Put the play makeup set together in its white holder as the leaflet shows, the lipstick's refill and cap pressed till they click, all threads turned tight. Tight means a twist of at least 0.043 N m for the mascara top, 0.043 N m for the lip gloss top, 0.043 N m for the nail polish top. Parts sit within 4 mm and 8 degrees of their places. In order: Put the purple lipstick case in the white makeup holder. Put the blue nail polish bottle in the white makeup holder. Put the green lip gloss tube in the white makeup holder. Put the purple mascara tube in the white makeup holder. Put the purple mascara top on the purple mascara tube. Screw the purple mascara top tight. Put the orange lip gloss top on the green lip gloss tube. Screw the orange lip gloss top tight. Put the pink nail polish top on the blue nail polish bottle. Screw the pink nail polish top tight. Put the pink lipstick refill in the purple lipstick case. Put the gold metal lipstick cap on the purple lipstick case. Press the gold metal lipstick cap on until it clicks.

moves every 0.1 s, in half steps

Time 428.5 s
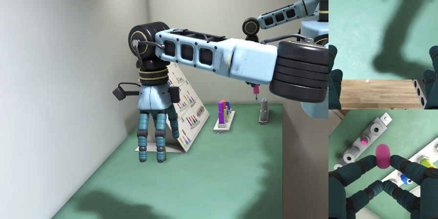C517 R576600673500600500421500439013t519486630i519515630m481506627r481494627e647528651 L489579464500600500526500597112t519566631i519434631m481434631r481566631e550536421

R397500522500366500500
R399504520502366502500
R403508516500366502500i500483493
R407510517500368502500
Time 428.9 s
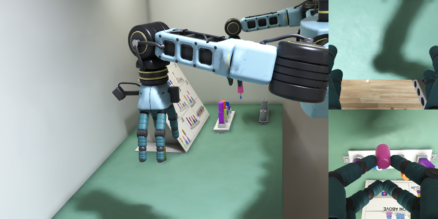C517 R560600676500600500483500401013t519486630i519515630m481506627r481494627e634540659 L488579464500600500526500597112t519566631i519434631m481434631r481566631e551536421

R420518514502376502500
R436528512502388502500
R459532505502412502500
R478530501502436500500
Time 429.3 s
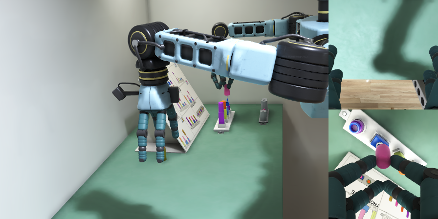C517 R548604679500600499544499410013t519486630i519515630m481506627r481494627e623550662 L488579464500600500526500597112t519566631i519434631m481434631r481566631e551536421

R492522499502462500500
hold
hold
hold
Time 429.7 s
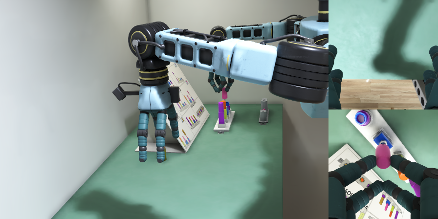C517 R547607679500600500559500419013t519486630i519515630m481506627r481494627e622551662 L489578464500600500526500597112t519566631i519434631m481434631r481566631e551536421

hold
hold
R502506498500500500500
R502516498498500498500
R502530498
